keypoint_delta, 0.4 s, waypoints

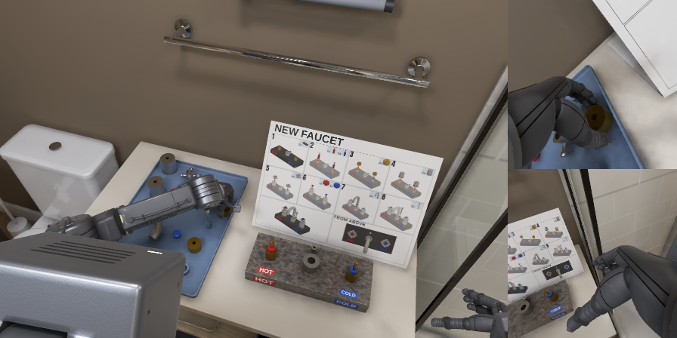R 344 623 272, -52 65 54, 81 18 56, 81, tips 13 -10 103, 18 89 104, 3 90 105, -11 90 102, -24 88 86. L -74 862 670, 0 100 0, -24 0 -97, 49, tips 13 -8 105, 20 -70 105, 5 -70 106, -8 -34 55, -18 -33 50. Base. Camera 885, 1 72 69, 100 -1 0

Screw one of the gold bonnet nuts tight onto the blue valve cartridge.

R500500500 L500500500503500510498500490t500493499i500508499m500508499r500500500l500500500 B500500500
